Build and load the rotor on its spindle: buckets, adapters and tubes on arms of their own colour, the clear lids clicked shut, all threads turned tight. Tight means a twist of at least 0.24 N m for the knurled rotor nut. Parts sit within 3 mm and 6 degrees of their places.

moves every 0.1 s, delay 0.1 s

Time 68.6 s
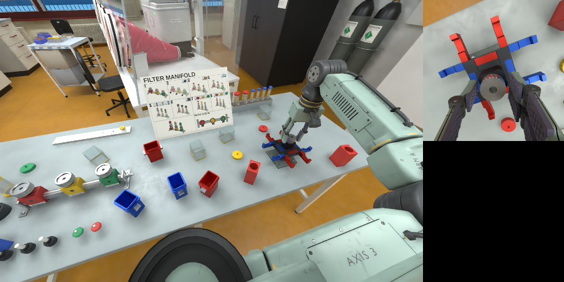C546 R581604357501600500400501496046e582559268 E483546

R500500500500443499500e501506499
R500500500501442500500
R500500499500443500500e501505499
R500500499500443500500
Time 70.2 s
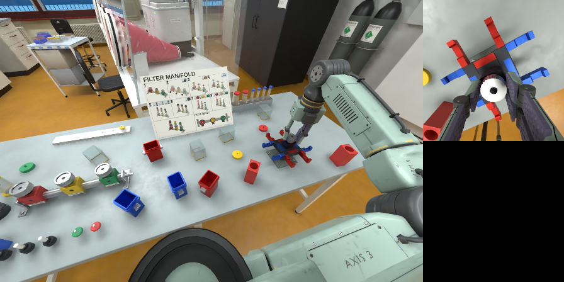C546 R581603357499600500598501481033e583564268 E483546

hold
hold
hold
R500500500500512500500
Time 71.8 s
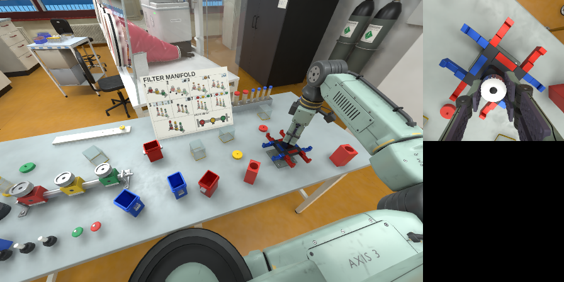C546 R581604357501600501434501425032e582557267 E483546

R500500501499557501500
R500500501499558501500e497490501
R500500501500558501500
R500500501500557501500e496488500
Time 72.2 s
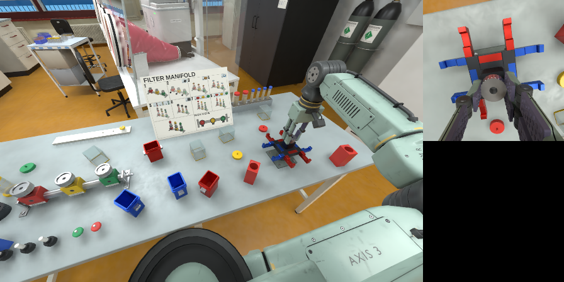C546 R581604357501600500400501497032e581554267 E483546

R500500501500557501500
R500500500500558501500e496488499
R500500500500557501500
R500500500500557501500e499497500
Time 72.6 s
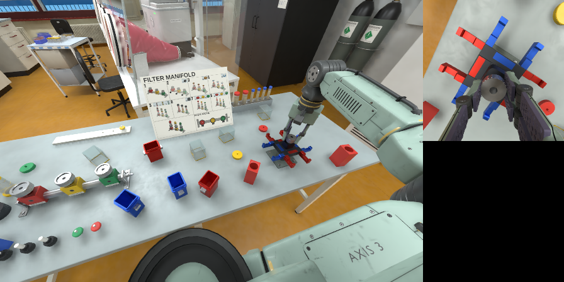C546 R581604357501600499431501573032e579549267 E483546

R500500500500558501500
R500500500500558501500
R499500500501557500500e501501499
R499500500500557500500
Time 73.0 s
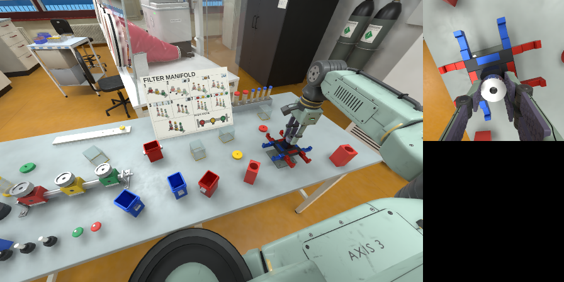C546 R581604357500600499507501600032e579547267 E483546

R499500500500557500500
R499500500500557500500
R499500500500557500500
R499500500500544500500
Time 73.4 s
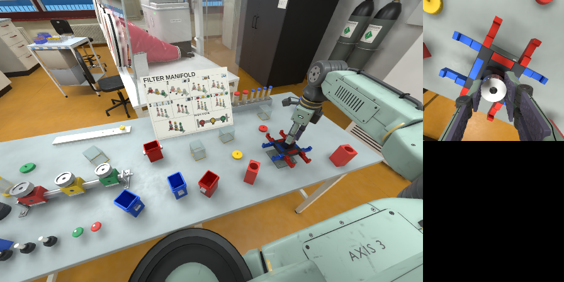C546 R581604357499600499572501570032e578546267 E483546

R499500501500522500500
R499500501500506500500
hold
hold
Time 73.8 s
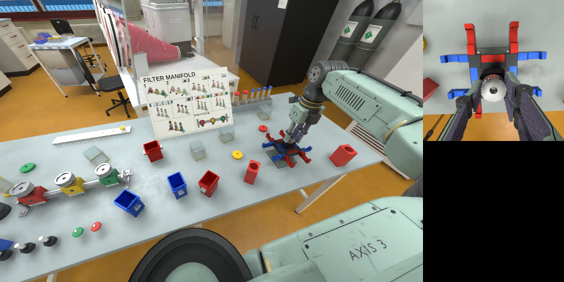C546 R581604357499600500597501526032e578544266 E483546

R499500501500500500514
hold
hold
hold
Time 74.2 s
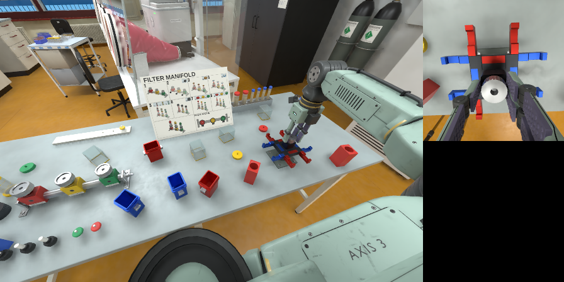C546 R581604357499600500597501525041e578544266 E483546

hold
hold
R501500500500487500500e500500499
R501500500501465500500
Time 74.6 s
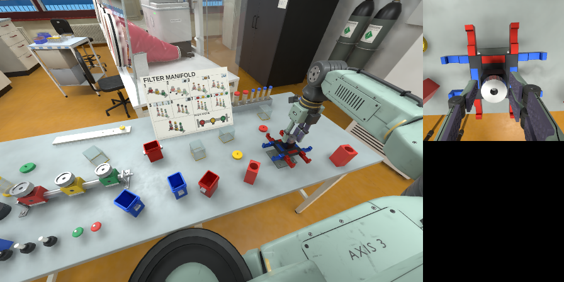C546 R581604357499600500596501527046e578544266 E483546

R500500500501449500500
R500500500500443500500e504512501
R501500500500443500500
R500500500500443500500e503510502
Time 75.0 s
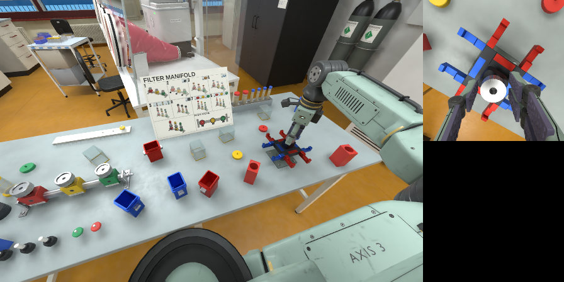C546 R581604357499600500554501584046e579548266 E483546

R500500500500443499500
R500500501500442499500e502508502
R500500501500443500500
R500500500500444500500e502508501
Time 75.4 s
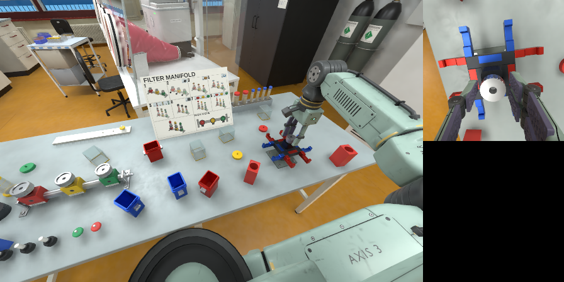C546 R581604357500600499473501596046e581553267 E483546

R500500500500444499500
R499500500500443499500e502508500
R499501501500444500500
R500501500500442500500e501506500
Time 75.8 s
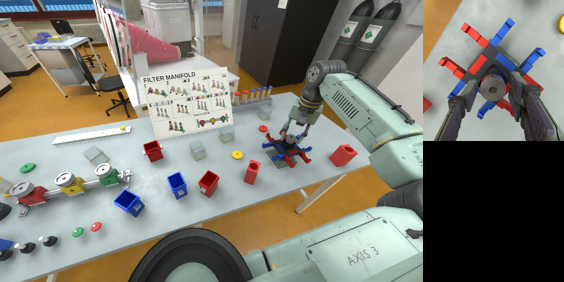C546 R581604357501600500411501545046e582557268 E483546

R500500500500444500500
R500499500500443500500e501506500
R499500500500442500500
R500500500501443499500e502507498
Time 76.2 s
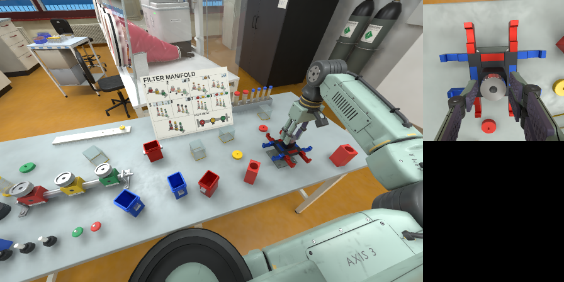C546 R581604357500600500403500474046e582559268 E483546

R500500499501444500500
R500500499500443500500e501505499
R500501500500443499500
R500500500500444499500e500502501
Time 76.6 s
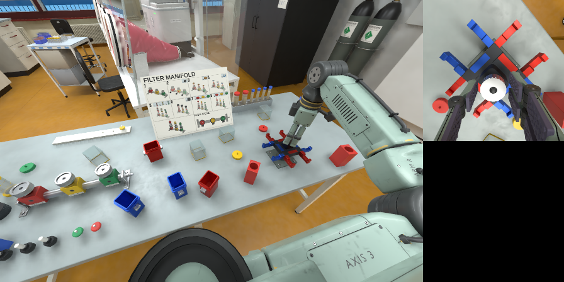C546 R580604357500600501454501411046e583563268 E483546

R500500500500443500500e499492497
R500500500500444500500e499491498
R500500499500444500500
R500500499500443500500e501506500
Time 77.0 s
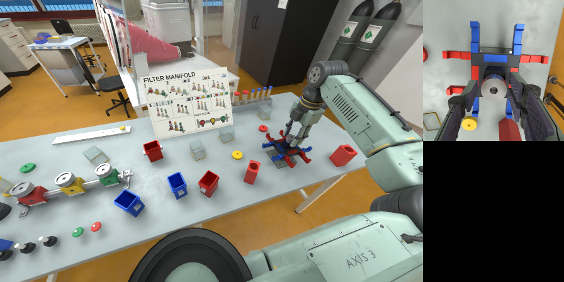C546 R581604357500600501543501410046e583561268 E483546

R500500500501442500500
R501500500501443500500e500503502
R500500500500456500460
R500500500500478499460
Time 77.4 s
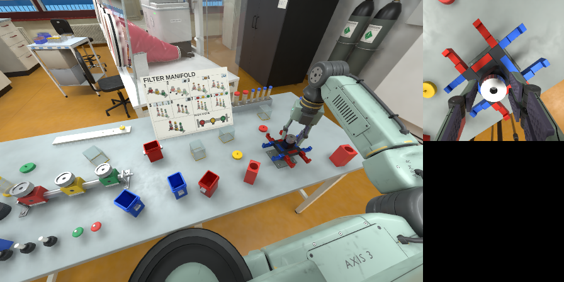C546 R581604357499600501596501471046e583564268 E483546

R500500500500494499460
R501500500500499500460
R500500500500500500466
hold
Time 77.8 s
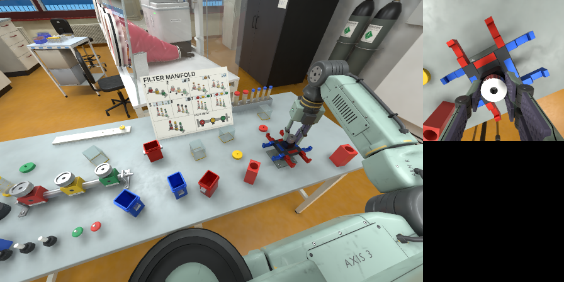C546 R581604357499600500598501482033e583564268 E483546

hold
hold
R500500500500513500500
R500500500500535501500e500496499
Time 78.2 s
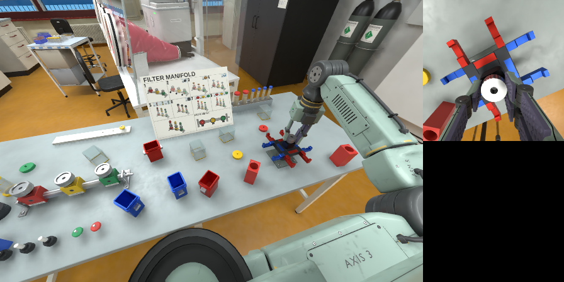C546 R581604357499600500598501480033e583564268 E483546

R500500500500551501500
R500500500500557500500e499493499
R500500500500557500500
R500500500500556501500e499492500
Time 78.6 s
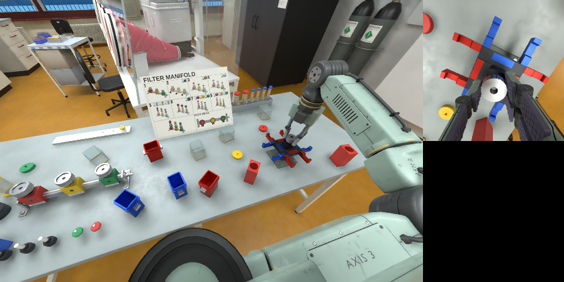C546 R581604357500600501560501420033e583562268 E483546

R500500500500556501500
R499500500500558501500e499492499
R499500500500556500500
R499500500500556500500e498491500
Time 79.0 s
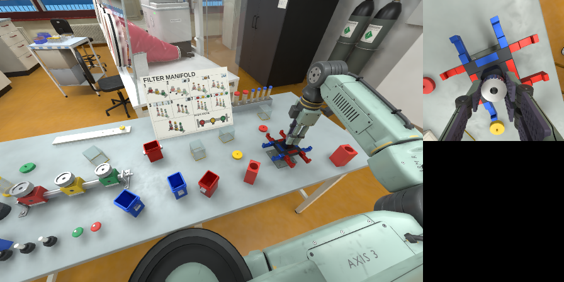C546 R581604357500600501491501400033e582559267 E483546

R499500500500558501500
R499500500500557501500e498492500
R499500501500556501500
R499500501499557501500e497490501
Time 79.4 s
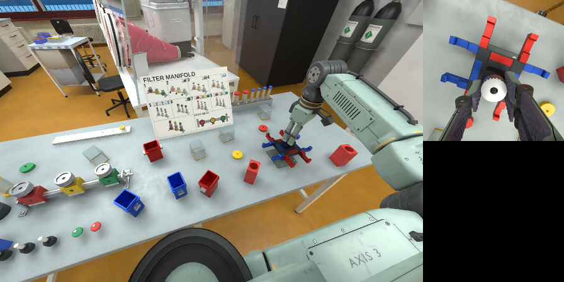C546 R581604357501600501415501447033e582556267 E483546

R499500501500557501500
R499500501500556501500e497490501
R499500501500557501500
R499500501500557501500e496488501
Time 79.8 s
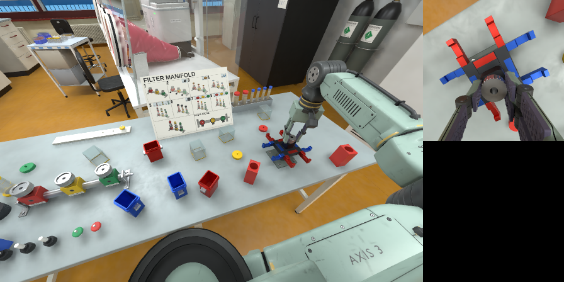C546 R581604357501600500404501527033e581552267 E483546

R499500501500557501500
R499500501500558500500
R499500501500556500500
R500500501500557500500e500500500
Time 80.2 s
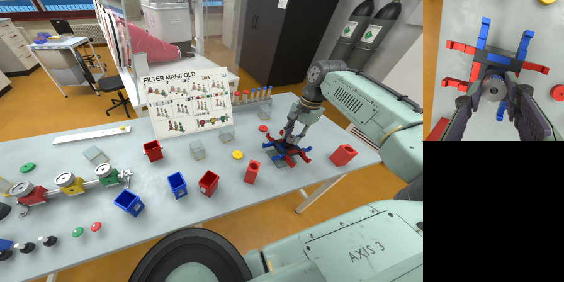C546 R581604357500600499457501590032e579548267 E483546

R500500501500556500500
R500500501500557500500
R500500501500557500500e501503500
R500500501500557500500
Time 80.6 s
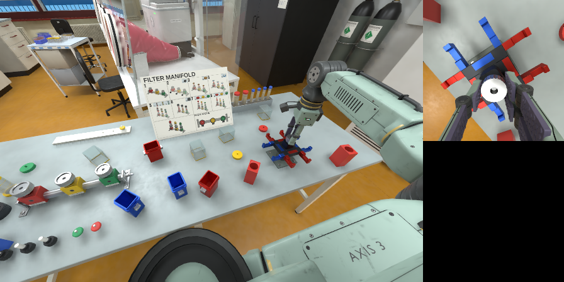C546 R581604357500600499537501593032e579547267 E483546

R500500501500557501500e498494499
R500500501500558501500
R500500501500545500500
R500500501500523500500
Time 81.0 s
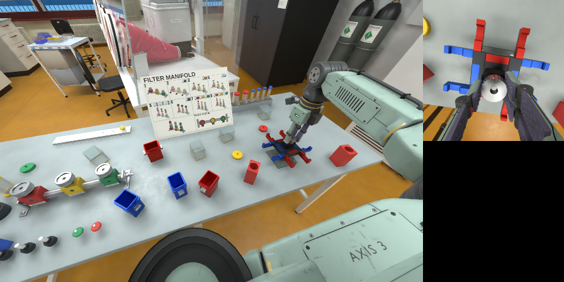C546 R581604357499600500593501537032e579546266 E483546

hold
hold
R500500500500500500513
hold
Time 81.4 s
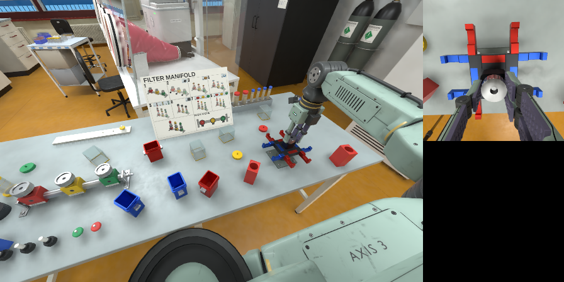C546 R581604357499600500597501526032e578545266 E483546

hold
hold
hold
hold
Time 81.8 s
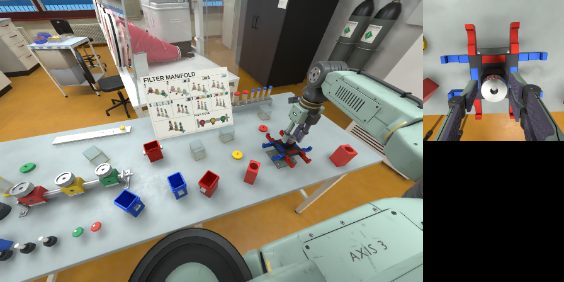C546 R581604357499600500597501526046e578545266 E483546

R500500500500496500500e499498501
R500500500500477500500e501503501
R501500501500457500500
R501500501500447500500e504511502
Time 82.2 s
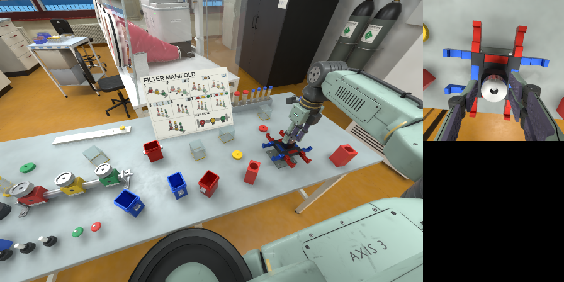C546 R581604357499600500592501539046e578545266 E483546

R500500501500446500500
R500500500500445500500e503510501
R500500500500445500500
R500500500500445500500e502509501
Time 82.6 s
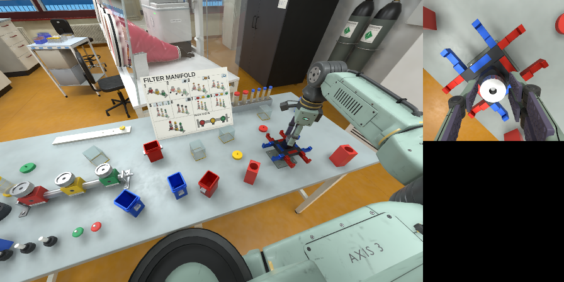C546 R581604357499600499528501596046e580550267 E483546

R500500501501444500500
R500500500500444499500e502508501
R500500500500446499500
R499500501500445500500e502508501
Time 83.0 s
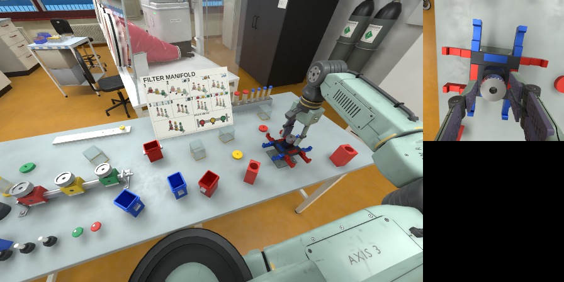C546 R581604357500600499449501586046e581554267 E483546

R499501500500445500500
R500500500500444500500e501506500
R500500500500445500500
R500500500500445499500e501505500
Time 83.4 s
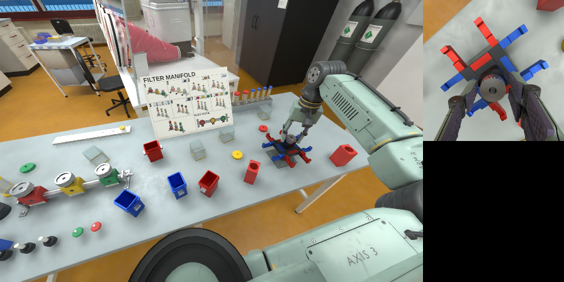C546 R581604357500600500403500523046e582558268 E483546

R500500500501445499500
R500500500500445500500e501505501
R500500500500443500500
R499500500500445500500e501505500
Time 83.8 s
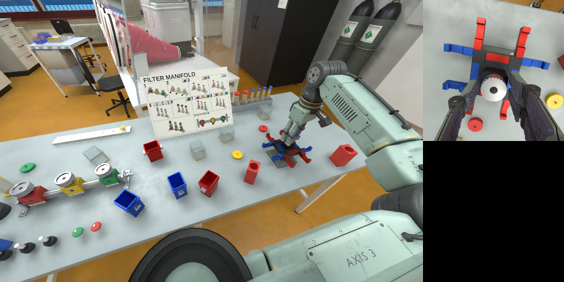C546 R581604357501600501411501454046e582560268 E483546

R499500499500449500460
R500500500500467500460
R500501500500488500460
R500500500500498500460
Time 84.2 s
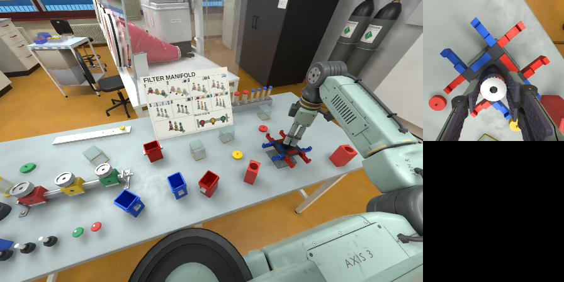C546 R580604357500600501462501408036e583563268 E483546

hold
hold
hold
hold
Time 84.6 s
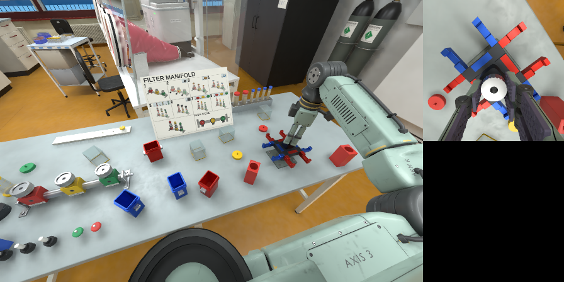C546 R580604357500600501462501408033e583563268 E483546

R500500500500504500500
R500500500500524500500e499494500
R500500500500546500500
R500500500500558500500e499493499
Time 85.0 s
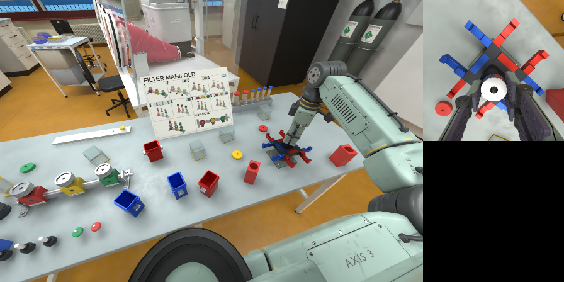C546 R580604357500600501442501419032e583562268 E483546

R500500500500560500500
R500500500500559500500e498491501
R500500500500560500500
R500500500500560501500e498491500
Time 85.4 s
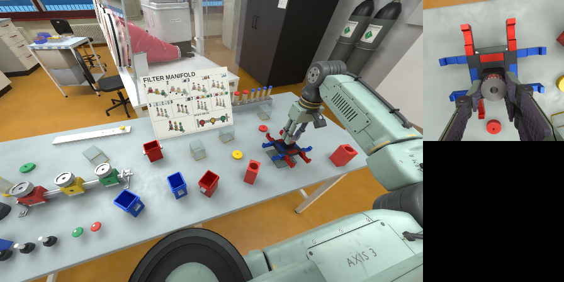C546 R581604357501600500400501492032e582559268 E483546

R499500500500560501500
R499500500500559501500e498491500
R499500500500560501500
R499500500500559501500e498491500
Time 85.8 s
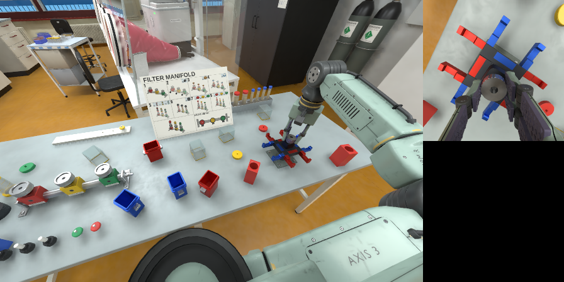C546 R581604357501600500430501571032e581556267 E483546

R499500501500560501500
R499500501500561501500e497489500
R500500501500556500500
R502500501500537499500
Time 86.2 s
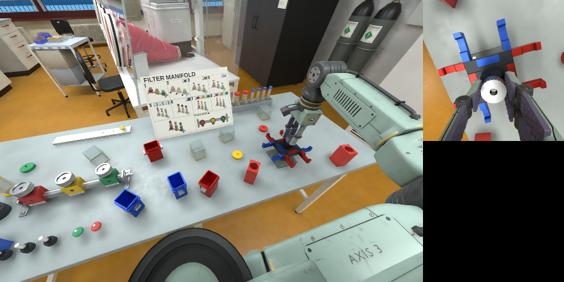C546 R581604357499600500497500600032e581552267 E483546

R502500500500516500500
hold
hold
R501500500500502500515
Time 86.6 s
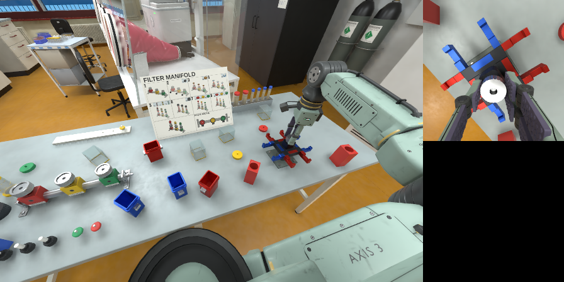C546 R581604357499600499528501596033e580551267 E483546

hold
hold
hold
hold
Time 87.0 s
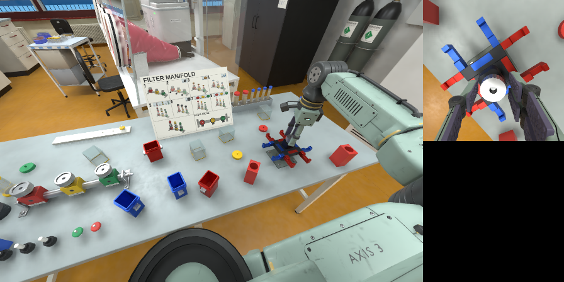C546 R581604357499600499530501595048e580551267 E483546

hold
R499498500500500500520
R499488500
R497477499500499500500
R484474492500494500500e496485493
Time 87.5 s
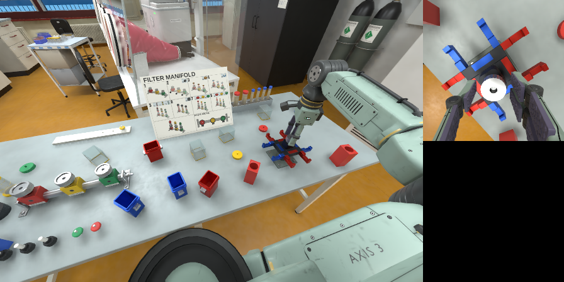C546 R581603357499600499530501595053e580550267 E483546

R468479485500489500500e498486486
R457489480500485500500e500490483
R453498478500482500500e501495483
R451504476500479500500e502499485
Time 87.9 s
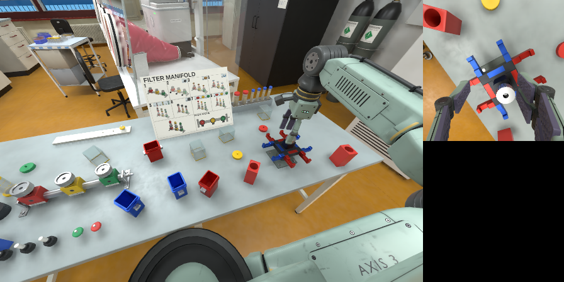C546 R569594352500600500516500599068e579545262 E483546

R450505476500476500500e503503489
R451506477500475500500e503504493
R451506477499474501500e502505497
R452506477499474501500e501505502
